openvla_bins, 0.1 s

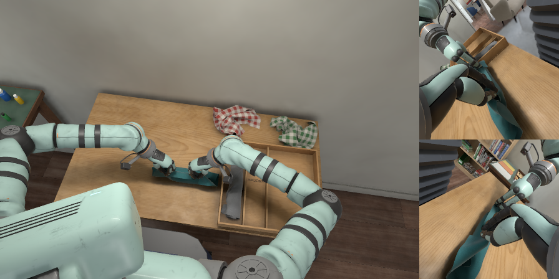R -41 129 944, -6 58 81, -99 -14 2, 0, tips 14 37 103, 17 49 105, 4 44 104. L -156 116 946, -5 58 81, -99 -13 4, 0, tips 12 -39 102, 19 -44 105, 5 -46 105. Base. Camera 985, 3 -47 -88

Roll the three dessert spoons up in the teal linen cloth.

129 123 130 125 128 128 0 128 128 128 128 128 128 128 128 128 129 123 130 125 128 128 0 128 128 128 128 128 128 128 128 128 128 128 128
